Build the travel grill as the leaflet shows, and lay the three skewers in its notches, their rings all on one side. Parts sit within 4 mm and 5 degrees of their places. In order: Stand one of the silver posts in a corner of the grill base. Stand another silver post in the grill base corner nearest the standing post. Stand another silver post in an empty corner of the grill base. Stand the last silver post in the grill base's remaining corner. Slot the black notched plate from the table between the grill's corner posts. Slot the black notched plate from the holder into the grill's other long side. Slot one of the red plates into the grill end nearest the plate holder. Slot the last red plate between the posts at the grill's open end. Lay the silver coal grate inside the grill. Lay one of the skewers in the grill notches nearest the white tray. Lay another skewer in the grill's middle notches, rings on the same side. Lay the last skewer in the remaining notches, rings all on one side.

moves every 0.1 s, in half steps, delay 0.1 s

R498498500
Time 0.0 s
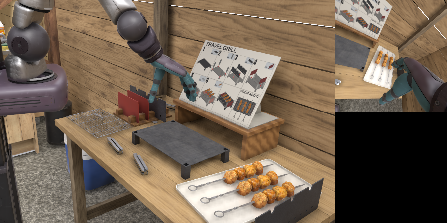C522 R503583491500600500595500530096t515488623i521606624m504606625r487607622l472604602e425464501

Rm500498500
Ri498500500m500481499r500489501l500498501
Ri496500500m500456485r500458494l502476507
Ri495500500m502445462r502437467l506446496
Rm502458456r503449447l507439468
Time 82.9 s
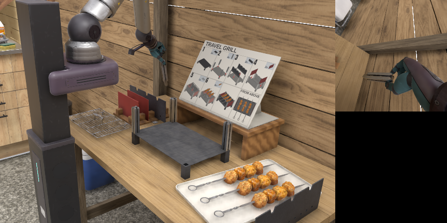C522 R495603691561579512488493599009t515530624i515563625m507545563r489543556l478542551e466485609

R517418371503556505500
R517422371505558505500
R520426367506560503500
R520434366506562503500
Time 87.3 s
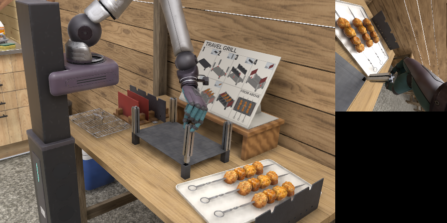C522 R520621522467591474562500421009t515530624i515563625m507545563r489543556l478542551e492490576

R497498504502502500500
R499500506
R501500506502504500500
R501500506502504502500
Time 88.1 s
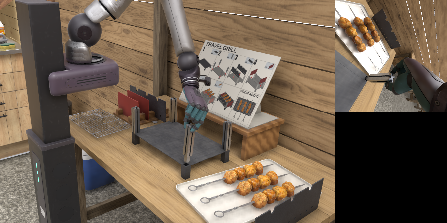C522 R520621524465591476560502420009t515530624i515563625m507545563r489543556l478542551e492490574

hold
R498500500t499514496
R498502500
R498504498500502498500
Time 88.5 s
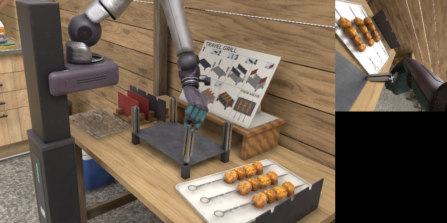C522 R520622524465591476560502420009t515530624i515563625m507545563r489543556l478542551e493491574

R498504498
R498506498
R498508498
R496508497502500498500
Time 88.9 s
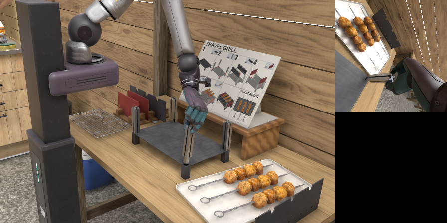C522 R520623524466591476559501419009t514530624i515563625m507545563r489543556l478542551e494492575

R493508495503500496500
R491508495505500495500
R489508494505500493500
R489508492505500493500
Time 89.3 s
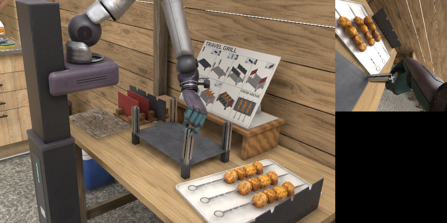C522 R520625523467592478559502419009t514530624i515563625m507545563r489543556l478542551e494493575

R489508492505500495500
R491508495505500495500
R492510497
R494510497t501514496
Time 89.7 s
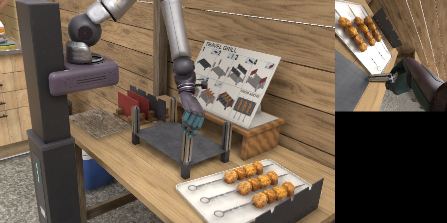C522 R518627522471594480559502419009t514530624i515563625m507545563r489543556l478542551e495495577

R496512499
R498512500
R498512500
R498510500
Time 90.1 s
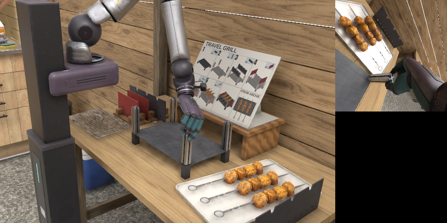C522 R518629522471594481559502419009t515530624i515563625m507545563r489543556l478542551e496497578

R498506500
hold
R498496500
hold
hold
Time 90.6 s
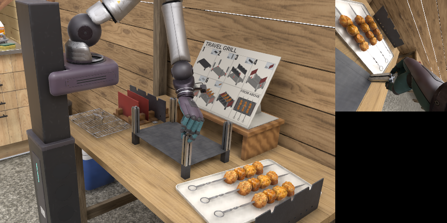C522 R518630522471594481559502419009t514530624i515563625m507545563r489543556l478542551e497498579

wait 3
R498500500t501509498i502490498
Rt500502500i500498500
R498498500t500498500i500501500
Rt500497500i500503500
Rt500494499i500506499m500500501r500500501l500500501
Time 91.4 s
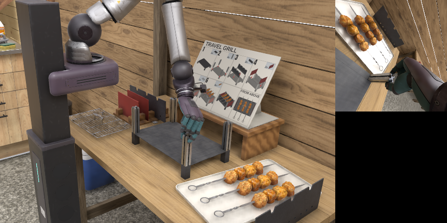C522 R518630522471594481559502419012t514528625i515565626m507545563r489543556l478542551e497498578

Rt500492500i500509500m500499505r500499502l501498503
Rt501494500i500506500m500500506r500498506l501497504
Rm500500506r500499504l500499504
Rm500500506l500500503
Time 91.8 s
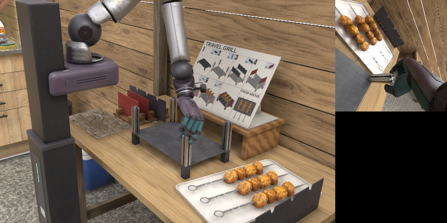C522 R518630522471594481559502419023t515521624i515573626m507544568r490541560l478540555e497498578

Rm500499505r500500502l500500503
hold
Rr500500502
R500498500m500500501r500500502l501500501
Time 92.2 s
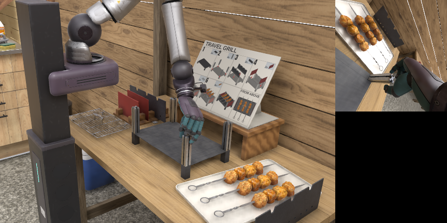C522 R518630522471594481559502419023t515520624i515573626m507543573r490541563l478539558e497498578

Rr500500502l501500501
R498490498l501500501
R498470498r500500501
R496450499r500499501
R496440499
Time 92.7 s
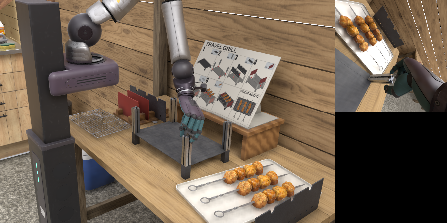C522 R518628522471594481559502419023t515520624i515573626m507543574r490541565l479539559e495494577

R496442499
R498450500
R498462500
hold
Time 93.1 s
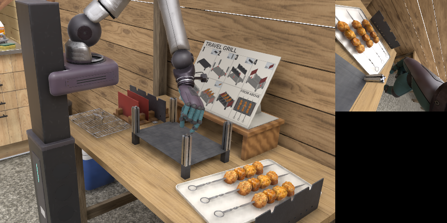C522 R518619522471594481559502419023t515520624i515573626m507543574r490540566l479539559e489487574

hold
hold
hold
hold
Rt500495501i500507501m499500507r500500502
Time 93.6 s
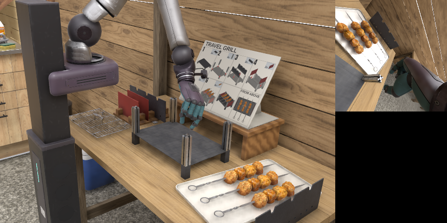C522 R518617522471594481559502419023t515520624i515573626m507543574r490540566l479539559e487485573

Rt500485502i500518502m498507526r500498516l501497509
Rt500474500i502523500m497531545r498517545l500503531
Rt500474498i505522498m498555542r497548553l496530547
Rt500482497i506516497m497550525r498563537l492561535
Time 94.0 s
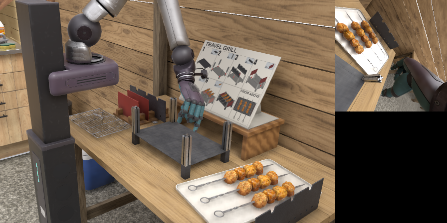C522 R518617522471594481559502419060t515501626i516593627m503559612r489544599l480537581e487485573

Rm501531507r499551511l491558513
Rm501515499r501524500l497533496
Rr500510498l500512494
Rl501507496 B499498500
